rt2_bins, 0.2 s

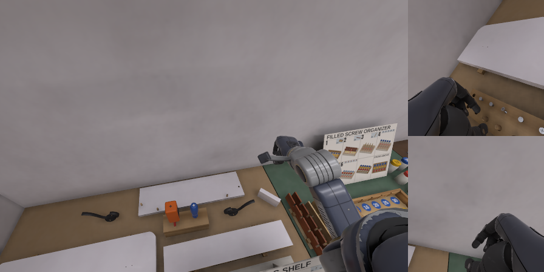R 433 -341 1219, 25 -8 -97, 91 -33 26, 9, tips 15 30 125, 15 64 125, 6 44 74, -10 40 66, -21 40 59. L 103 519 916, 0 0 -100, -50 -87 0, 10, tips 15 -28 124, 15 -63 125, 6 -43 74, -10 -40 66, -21 -39 60. Base. Camera 111 -17 1707, 69 -14 -71, -20 -98 0

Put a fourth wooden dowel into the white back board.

0 128 128 128 128 128 128 230 128 128 128 128 128 128 128 128 128 128 128 128 128 128 128 128 128 118 128 130 128 230 128 126 128 128 127 129 128 128 128 127 128 128 129 128 128 128 128 128
